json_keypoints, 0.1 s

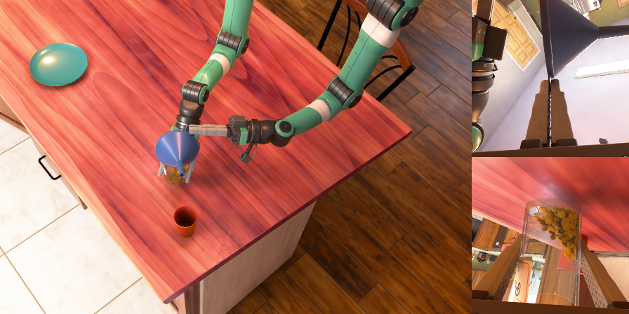R 470 -153 65, 77 16 -62, -31 94 -14, 68. L 406 -125 238, 55 -82 16, 70 56 44, 1. Base. Camera 1049 264 1355, -48 -19 -86, -47 88 6
{"right": {"points": [378.0, -172.3, 139.3, 483.9, -194.4, 71.2, 456.6, -111.8, 58.7]}, "left": {"points": [339.8, -26.8, 218.9, 413.1, -119.2, 243.2, 398.1, -131.1, 233.8]}, "base": [0.0, 0.0, 0.000]}

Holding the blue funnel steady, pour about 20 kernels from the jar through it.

{"right": {"points": [378.0, -172.4, 139.8, 482.5, -189.9, 71.1, 458.2, -116.5, 60.0]}, "left": {"points": [332.3, -32.8, 213.6, 402.4, -127.8, 237.1, 389.2, -138.1, 226.1]}, "base": [0.0, 0.2, 0.000]}
